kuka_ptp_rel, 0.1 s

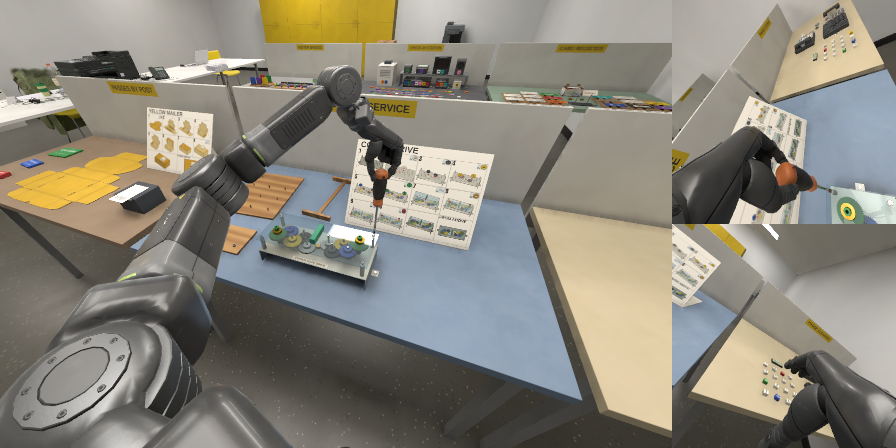R joints -31 63 46 131 58 -53 22, 406 -412 222, 42 2 -91, 91 5 42, 96, tips 15 -12 123, 21 106 124, 4 106 125, -13 107 122, -28 104 102. L joints 88 49 -59 76 89 -80 -15, 578 292 292, 0 1 -100, -77 64 1, 12, tips 16 -25 124, 16 -60 125, 7 -45 62, -11 -43 56, -22 -42 51. Torso joints 290. Base. Head 37 38. Camera 81 51 591, 60 47 -64, 60 -80 -3

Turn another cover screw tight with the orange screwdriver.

R: PTP_REL {A1 0.02, A2 0.03, A3 0.14, A4 0.02, A5 0.12, A6 -0.09, A7 -0.02}
L: PTP_REL {A1 1.13, A2 0.66, A3 -2.18, A4 3.61, A5 -5.95, A6 -0.33, A7 13.17}
L: GRIP(0.0)
